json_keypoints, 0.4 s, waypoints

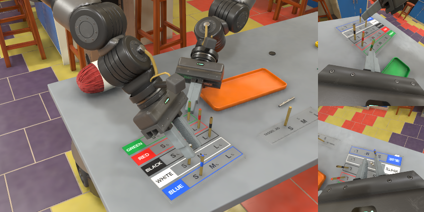R 792 -165 57, 55 38 -74, 58 -82 0, 20. L 655 -78 27, 60 -64 -49, -73 -68 0, 0. Camera 1177 -438 525, -70 37 -62, 47 88 -1
{"right": {"points": [726.7, -211.2, 145.9, 780.9, -148.7, 56.7, 804.1, -181.6, 56.8]}, "left": {"points": [583.9, -1.8, 85.2, 648.0, -85.2, 26.5, 662.6, -71.5, 26.5]}}

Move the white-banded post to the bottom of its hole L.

{"right": {"points": [728.1, -212.3, 145.5, 788.0, -158.0, 56.2, 799.6, -174.6, 56.2]}, "left": {"points": [584.6, -1.6, 80.7, 648.0, -84.4, 20.5, 662.7, -70.7, 20.5]}}
